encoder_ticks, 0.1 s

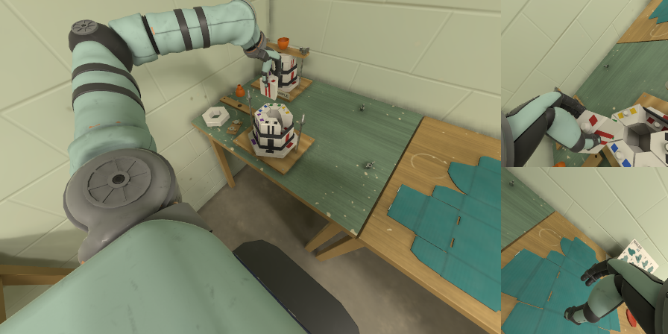R joints 110 80 -108 127 80 -79 123, 486 -259 191, 0 0 -100, 94 -35 0, 50, tips 13 8 105, 18 71 105, 4 71 106. L joints 88 92 -78 98 105 -60 41, 558 389 255, -1 0 -100, -100 10 1, 29, tips 13 -18 104, 18 -59 105, 4 -60 105. Torso joints 229. Base. Head 42 50. Camera 122 52 562, 36 43 -82, 66 -74 -10
3299,2954,822,3493,2957,1145,3453,50,13,8,105,18,71,105,4,71,106,3051,3098,1160,3166,3238,1361,2520,29,13,-18,104,18,-59,105,4,-60,105,229,0,0,2048,2527,2615

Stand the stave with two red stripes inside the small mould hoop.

3299,2955,822,3493,2956,1145,3453,51,13,8,104,18,71,105,4,71,106,3093,3082,1133,3241,3118,1245,2884,15,16,-43,97,17,-42,101,4,-50,102,229,0,0,2048,2527,2615
